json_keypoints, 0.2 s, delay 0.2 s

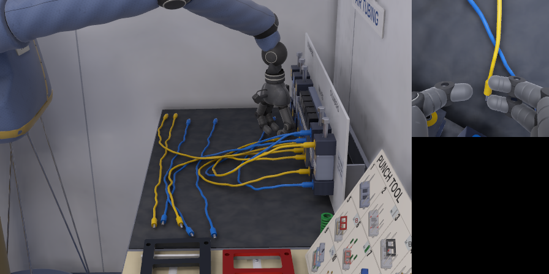R 898 24 32, 4 2 -100, -56 83 -1, 20, tips 0 -23 159, 15 20 160, -15 21 160. Base. Camera 774 -1792 821, -5 91 -40, 100 4 -3
{"arm": {"points": [893.1, 21.6, 151.6, 909.1, 7.3, 31.8, 886.4, 40.8, 31.6], "thumb": [0.0, -22.5, 158.5], "index": [15.2, 19.9, 159.9], "middle": [-15.2, 20.8, 160.2]}, "base": [0.0, 0.0, 0.000]}

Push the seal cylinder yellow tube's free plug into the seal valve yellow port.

{"arm": {"points": [881.2, 19.7, 156.8, 893.8, 2.3, 37.0, 878.7, 40.3, 36.9], "thumb": [0.0, -22.6, 158.3], "index": [15.2, 20.0, 159.7], "middle": [-15.2, 21.3, 160.1]}, "base": [0.2, 0.0, 0.000]}
